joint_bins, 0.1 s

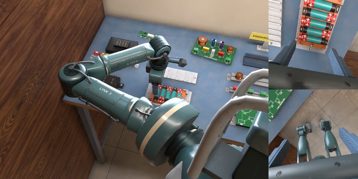R joints 95 23 -75 113 -79 104 -88, 350 -39 1079, 0 0 -100, 0 -100 0, 110. L joints 102 109 -108 124 -97 86 139, 265 464 932, 1 0 -100, -84 -54 -1, 74. Torso joints 409. Base. Camera -206 15 1827, 35 45 -82, 76 -65 -4

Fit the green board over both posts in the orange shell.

128 128 128 128 128 128 128 255 126 128 131 128 129 129 128 171 128 128 128 128
